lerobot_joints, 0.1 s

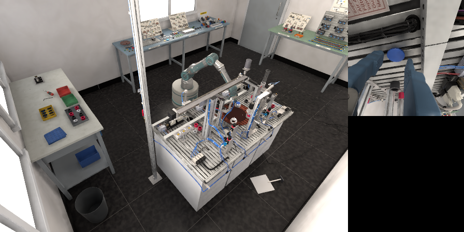R joints -15 40 97 36 41 -75, 596 253 828, 2 40 -91, -89 42 16, 51. Torso joints 89. Base. Camera 1568 -1380 2240, -58 45 -68, 61 79 0
{"j1.pos": -15.2, "j2.pos": 39.8, "j3.pos": 96.7, "j4.pos": 35.8, "j5.pos": 41.1, "j6.pos": -74.6, "grip.pos": 57, "t1.pos": 89.2, "forward.pos": 0.0, "left.pos": 0.0, "turn_left.pos": 0.0}

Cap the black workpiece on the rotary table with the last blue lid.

{"j1.pos": -15.2, "j2.pos": 40.0, "j3.pos": 97.1, "j4.pos": 36.5, "j5.pos": 40.2, "j6.pos": -75.5, "grip.pos": 57, "t1.pos": 89.2, "forward.pos": 0.1, "left.pos": -0.2, "turn_left.pos": 0.0}
